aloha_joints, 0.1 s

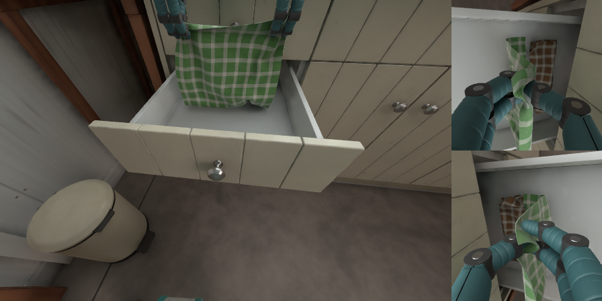R joints 122 48 -94 100 80 -71 -99, 566 -53 831, 30 -1 -95, -95 -1 -30, 0, tips 0 -2 145, 12 2 146, -12 0 147. L joints 117 64 -93 107 -101 68 72, 566 153 823, 30 0 -96, 96 -2 30, 0, tips 0 2 144, 12 -2 146, -12 -2 146. Torso joints 375. Base. Head 7 49. Camera 172 9 895, 66 8 -75, 12 -99 0
[2.045, 1.114, -1.617, 1.869, -1.765, 1.181, 1.257, 0.00, 0.000, 0.002, 0.144, 0.012, -0.002, 0.146, -0.012, -0.002, 0.146, 2.135, 0.837, -1.637, 1.737, 1.404, -1.233, -1.729, 0.00, 0.000, -0.002, 0.145, 0.012, 0.002, 0.146, -0.012, 0.000, 0.147, 0.375, 0.000, 0.000, 0.000, 0.119, 0.849]

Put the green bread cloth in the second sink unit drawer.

[2.022, 1.118, -1.623, 1.898, -1.777, 1.174, 1.281, 0.00, 0.000, -0.028, 0.122, 0.012, 0.023, 0.130, -0.012, 0.023, 0.131, 2.112, 0.842, -1.640, 1.767, 1.397, -1.224, -1.708, 0.00, 0.000, 0.029, 0.122, 0.012, -0.022, 0.131, -0.012, -0.025, 0.130, 0.375, 0.000, 0.000, 0.000, 0.119, 0.848]
